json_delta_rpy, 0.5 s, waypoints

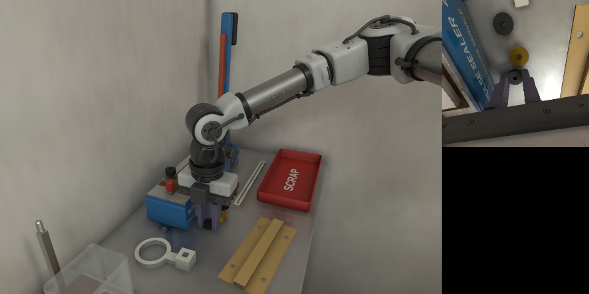R 711 74 16, 0 0 -100, -93 -37 0, 22. Base. Camera 345 405 428, 64 -64 -43, -71 -71 0

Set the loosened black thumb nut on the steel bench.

{"arm": {"position": {"x": 0.0, "y": -0.1, "z": 0.0}, "rotation": {"roll": 0.0, "pitch": 0.0, "yaw": -0.1}, "grip": 0.31}}
